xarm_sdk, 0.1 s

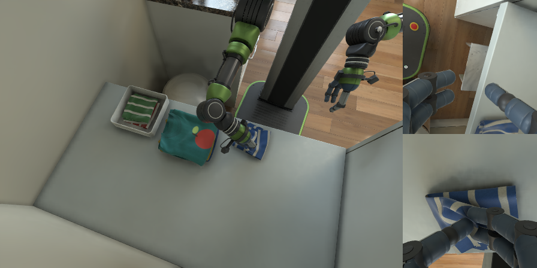R 545 -87 54, -16 32 -93, -23 -93 -28, 0, tips 0 -5 141, 12 6 144, -12 7 144. L 306 140 134, 27 6 -96, 93 24 28, 32, tips 0 25 146, 12 -24 147, -12 -24 147. Base. Camera 847 -91 831, -32 -20 -93, -43 90 -5
right.set_servo_cartesian([545.2, -86.7, 54.3, -163.0, 12.8, -9.8])
right.set_gripper_position(0)
right.move_thumb(0.0, -4.8, 140.9)
right.move_index(11.5, 6.3, 143.9)
right.move_middle(-11.5, 6.8, 144.0)
left.set_servo_cartesian([305.6, 140.0, 134.3, 163.7, 0.3, 104.2])
left.set_gripper_position(215)
left.move_thumb(0.0, 25.1, 145.6)
left.move_index(11.5, -23.8, 146.7)
left.move_middle(-11.5, -23.8, 146.5)
base.move(0.0, 0.0, 0.0)

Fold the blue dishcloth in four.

right.set_servo_cartesian([548.9, -94.4, 44.9, -159.8, 16.4, -5.4])
right.move_thumb(0.0, 13.4, 130.1)
right.move_index(11.5, -9.4, 135.8)
right.move_middle(-11.5, -9.7, 136.1)
left.set_servo_cartesian([305.8, 140.0, 134.1, 163.7, 0.3, 104.2])
left.move_thumb(0.0, 24.9, 145.6)
left.move_index(11.5, -23.1, 146.6)
left.move_middle(-11.5, -23.6, 146.4)
base.move(-0.2, 0.0, 0.0)
